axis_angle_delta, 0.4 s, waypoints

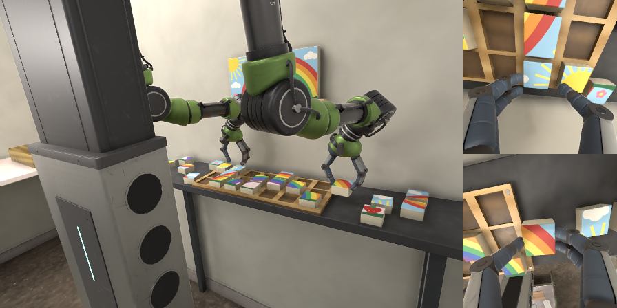R 438 -292 64, 0 0 -100, -9 -100 0, 45, tips 0 -32 145, 12 30 146, -12 30 146. L 498 140 69, 10 -1 -100, 0 100 -1, 56, tips 0 39 146, 12 -34 147, -12 -34 146. Base. Camera -329 -453 408, 77 57 -29, 57 -82 -10

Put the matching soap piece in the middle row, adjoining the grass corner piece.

right position: -0.7 4.7 2.1; rotation: -0.67 -0.56 0.49 6.1; gripper: 3.0; thumb: 0.0 1.2 -0.3; index: 0.0 -1.0 -0.2; middle: 0.0 -1.0 -0.2
left position: 1.4 9.0 2.0; rotation: 0.11 -0.98 -0.14 3.8; gripper: 5.5; thumb: 0.0 -0.2 0.0; index: 0.0 -0.1 0.0; middle: 0.0 0.0 0.0
base: 0.0 0.0 0.0
